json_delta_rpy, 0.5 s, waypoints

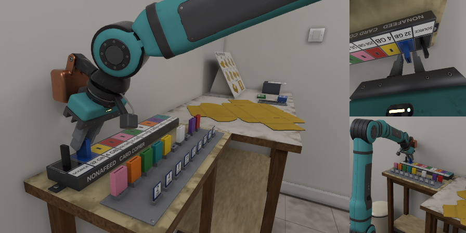R 775 175 66, 51 1 -86, 0 100 1, 25. Camera 415 482 258, 41 -87 -29, -90 -44 4

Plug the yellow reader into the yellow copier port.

{"arm": {"position": {"x": 0.2, "y": 0.5, "z": 15.9}, "rotation": {"roll": -0.2, "pitch": 0.2, "yaw": -1.0}}}
